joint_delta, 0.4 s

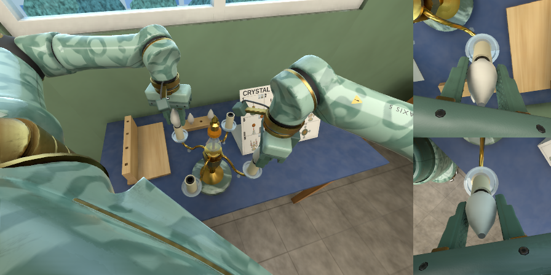R joints 90 7 -83 103 -134 119 126, 367 39 280, 1 2 -100, 94 34 1, 34. L joints 96 77 -89 132 -124 109 -134, 341 314 278, 1 -2 -100, -43 90 -2, 34. Torso joints 378. Base. Head 34 52. Camera 114 41 628, 51 35 -79, 56 -83 0

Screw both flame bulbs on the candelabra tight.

R480493520494461537677489 L508500490500501499295466 B500500500
